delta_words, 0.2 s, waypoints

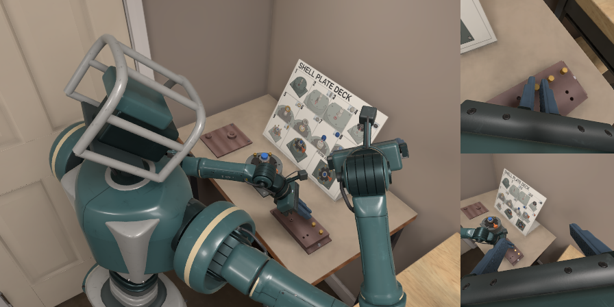R 272 533 581, 33 49 81, 91 -38 -14, 110. L 239 989 780, 68 72 -12, -17 0 -99, 10. Base. Camera 1037, 0 68 73, 100 1 0

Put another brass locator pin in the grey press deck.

R right 0 L left 1 up 14 away 2 close 10 B500500500
